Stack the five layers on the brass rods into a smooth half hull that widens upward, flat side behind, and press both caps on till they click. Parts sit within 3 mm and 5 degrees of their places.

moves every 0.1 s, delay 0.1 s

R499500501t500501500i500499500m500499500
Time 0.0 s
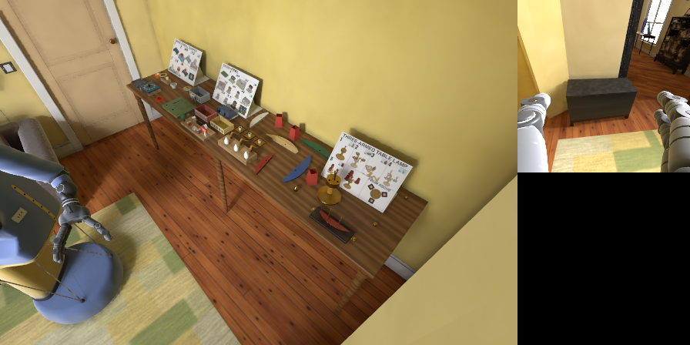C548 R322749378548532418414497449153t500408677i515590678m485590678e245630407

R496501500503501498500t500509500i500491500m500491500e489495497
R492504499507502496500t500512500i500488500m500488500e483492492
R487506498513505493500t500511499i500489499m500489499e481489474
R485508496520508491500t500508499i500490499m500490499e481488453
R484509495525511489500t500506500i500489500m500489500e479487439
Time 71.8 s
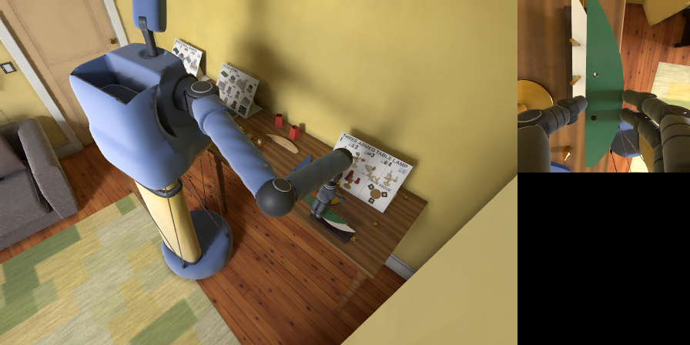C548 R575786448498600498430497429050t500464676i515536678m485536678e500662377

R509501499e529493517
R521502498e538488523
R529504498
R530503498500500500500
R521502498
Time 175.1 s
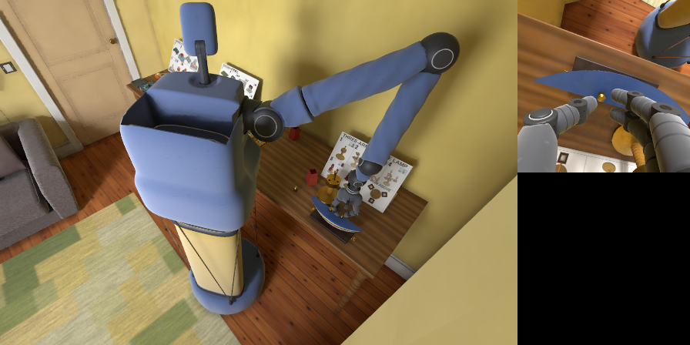C548 R600785443499600501413499550019t500479676i515520678m485520678e619590452

hold
hold
hold
hold
hold
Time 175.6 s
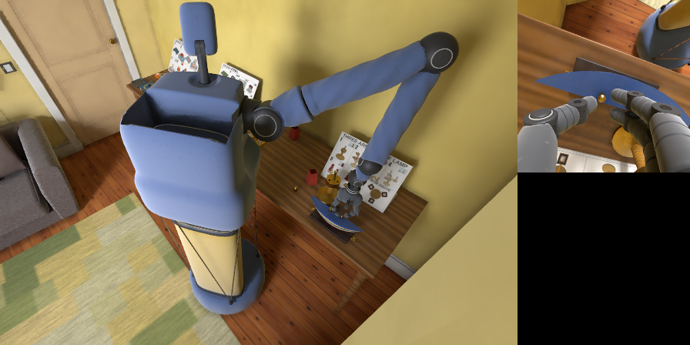C548 R600785442499600501413499549019t500479676i515520678m485520678e619590453

hold
hold
Rt500505500i500494499m500496500
hold
R498501497t500505500i500494500m500496500
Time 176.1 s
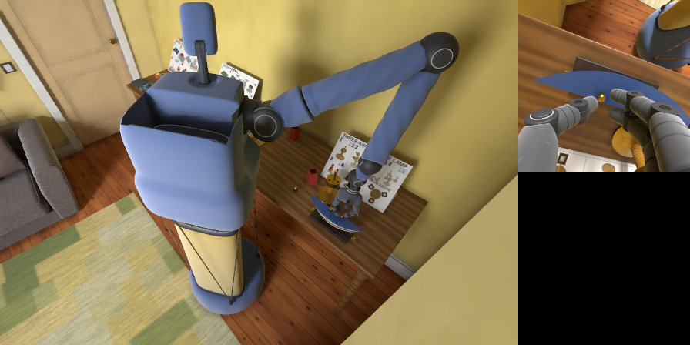C548 R600785443499600501413499549012t500482676i515516678m485517678e619590453

Rt500505500i500496500m500495500
Rt500505500i500496500
Rt500505500i500495500m500495500
Rt500505500i500495500m500495500
Rt500504500i500496500m500495500
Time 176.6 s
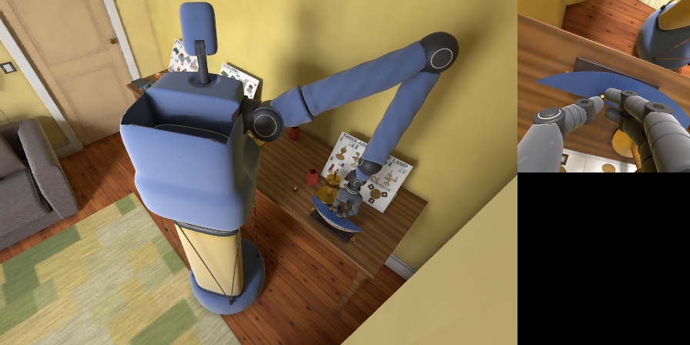C548 R600785442499600501413499549000t500489676i515509678m485511678e619590453

R498502499t500501500i500499500m500499500
R498505499t500508497i500494498m500494498
R498507498t500518491i500486494m500487494
R498509498t500526484i500478489m500479489
R498510498t500526484i500478488m500479489
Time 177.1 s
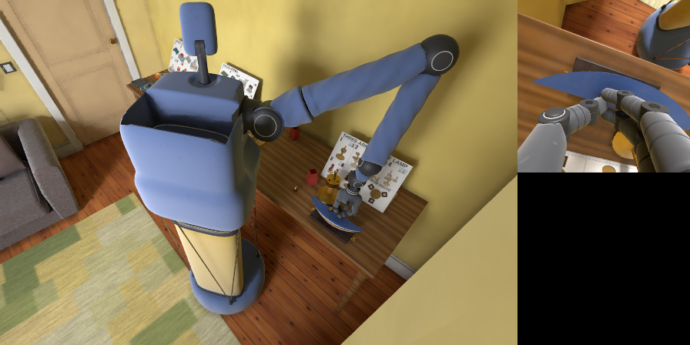C548 R601787442499600501413499549000t500496674i515505677m485505676e621592452

R497512498t500521488i500482491m500483492
R496512499t500517491i500485493m500486494
R495512500t500513494i500488494m500489495
Rt500509496i500490496m500492496
Rt500506498i500493497m500494498
